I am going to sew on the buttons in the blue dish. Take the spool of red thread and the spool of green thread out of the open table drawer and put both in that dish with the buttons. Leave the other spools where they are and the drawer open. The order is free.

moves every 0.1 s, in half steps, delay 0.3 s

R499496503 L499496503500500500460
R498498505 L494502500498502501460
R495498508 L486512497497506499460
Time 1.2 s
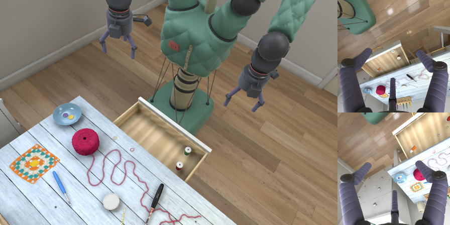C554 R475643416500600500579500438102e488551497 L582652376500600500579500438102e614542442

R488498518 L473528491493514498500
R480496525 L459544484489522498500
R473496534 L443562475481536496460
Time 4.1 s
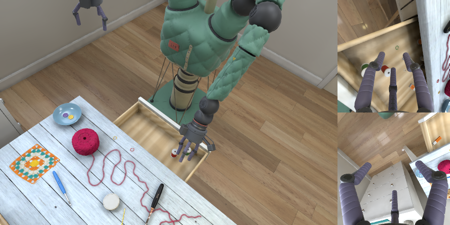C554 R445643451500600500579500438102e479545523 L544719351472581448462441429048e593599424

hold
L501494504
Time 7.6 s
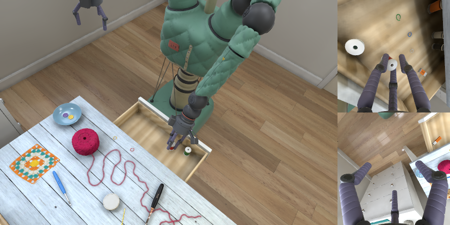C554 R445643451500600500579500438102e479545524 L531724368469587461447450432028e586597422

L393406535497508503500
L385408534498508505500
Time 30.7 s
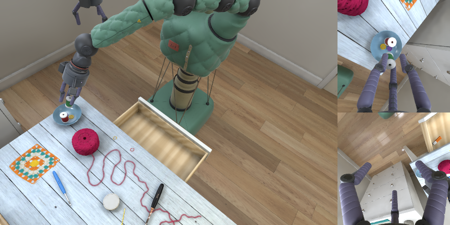C554 R445643452500600500579500438102e479544524 L425690390462588472427453450031e523602438

L503520501
L503510501
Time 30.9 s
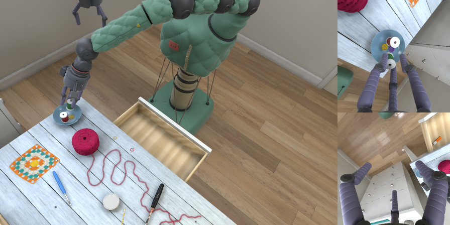C554 R445643452500600500579500438102e479544524 L425694390462588472427453450031e522605438

hold
hold
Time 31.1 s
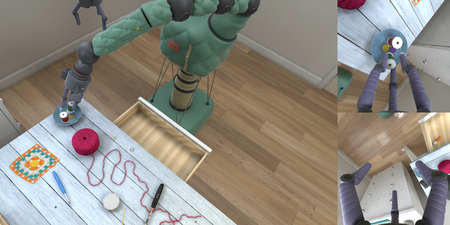C554 R445643452500600500579500438102e479544524 L425697390462588472428452450031e522606437

hold
hold
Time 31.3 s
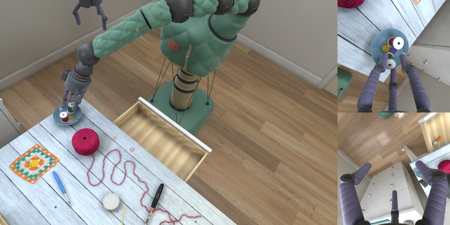C554 R445643452500600500579500438102e479544524 L425698390462588472428452450031e522607437

hold
hold
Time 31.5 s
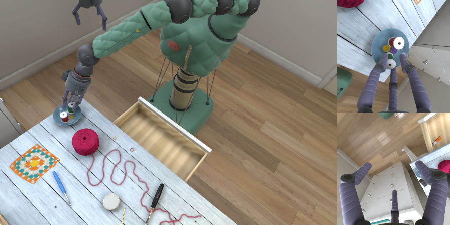C554 R445643452500600500579500438102e479544524 L425698390462588472428452450031e522607437

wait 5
L504496500500500500513
L503496501
L503494501
L503490503
L505484502
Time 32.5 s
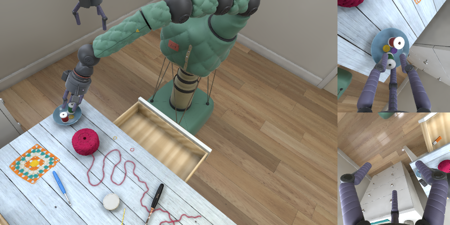C554 R445643452500600500579500438102e479544524 L425698390462588472428452450032e522607437

L508470505
L514454509
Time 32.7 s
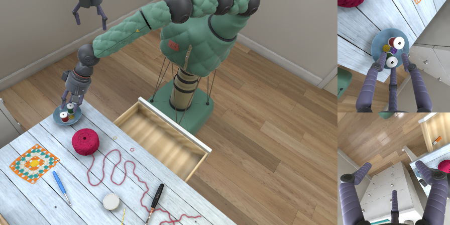C554 R445643452500600500579500438102e479544524 L425698390462588472428452450044e522607438

L524430517
L533412524
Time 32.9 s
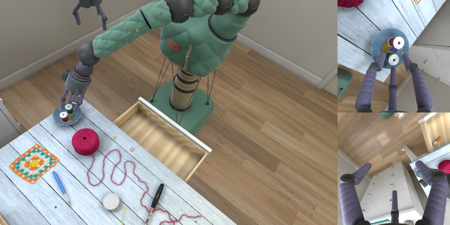C554 R445643452500600500579500438102e479544524 L425697390462588472428452450044e522606438

L545398534
L556394545e547376505
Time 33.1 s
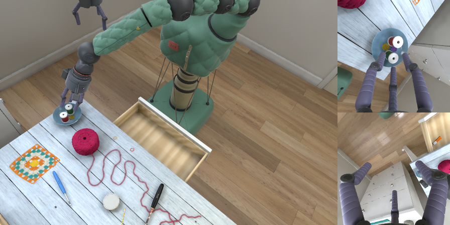C554 R445643451500600500579500438102e479544524 L425694391462588472428452450044e523601437

L563404551500500500500
L564420550
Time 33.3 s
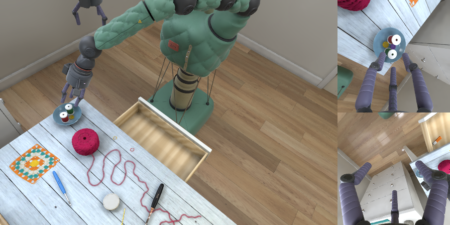C554 R445643452500600500579500438102e479544524 L428687393461588471428452450044e526592438

L556444545
L543460535
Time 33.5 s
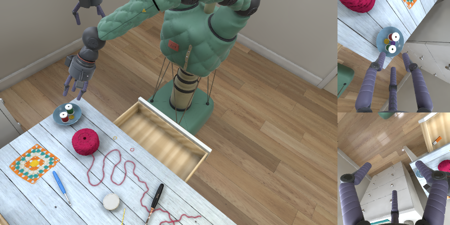C554 R445643452500600500579500438102e479545524 L432679396461588471428452451044e531581438

L528478523
hold
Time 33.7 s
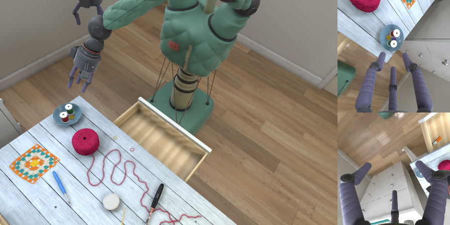C554 R445643452500600500579500438102e479545524 L437673400461587471428452451044e535574439

hold
hold
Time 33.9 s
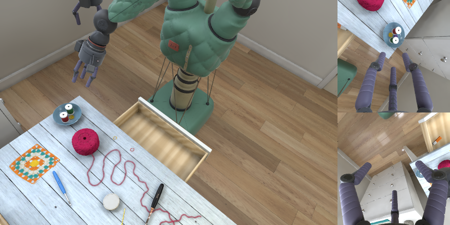C554 R445643452500600500579500438102e479545524 L440670403461587471428452451044e537570440

hold
hold
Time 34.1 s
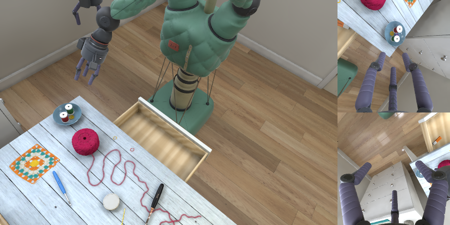C554 R445643452500600500579500438102e479545524 L441669404461588471428452450044e537570440

hold
hold
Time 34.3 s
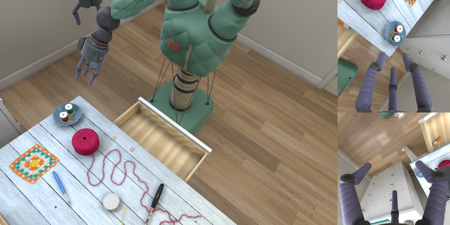C554 R445643451500600500579500438102e479545524 L441669404461588471428452450044e537570440

hold
hold
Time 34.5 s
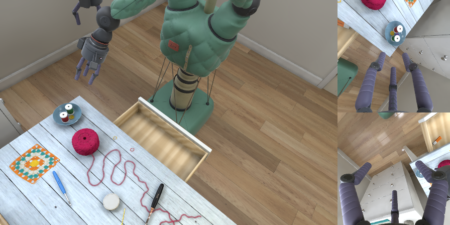C554 R445643452500600500579500438102e479545524 L441669404461588471428452450044e537570440

hold
hold
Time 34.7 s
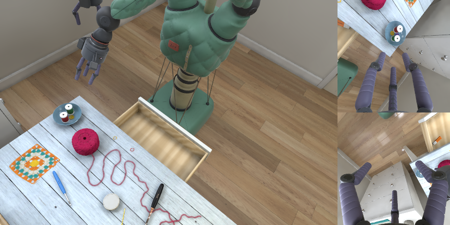C554 R445643452500600500579500438102e479545524 L441669404461588471428452450044e537570440

hold
hold
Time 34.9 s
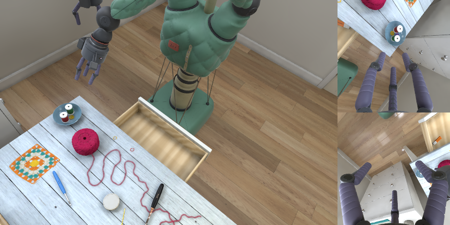C554 R445643452500600500579500438102e479545524 L441669404461588471428452450044e537570440

done
